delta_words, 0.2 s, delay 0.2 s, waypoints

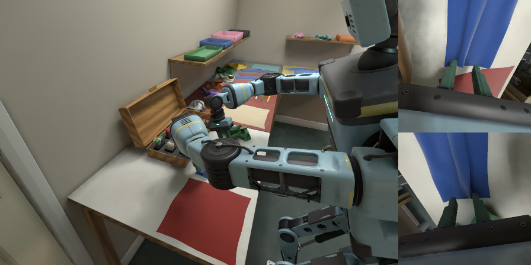R 150 562 782, 36 91 -22, -78 42 46, 30. L 28 561 588, 37 90 -21, 79 -43 -44, 30. Base. Camera 1374, 1 55 84, 100 -3 0

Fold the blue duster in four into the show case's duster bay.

R left 13 up 22 away 8 L left 13 up 22 away 8 tipaway 0 B501500500
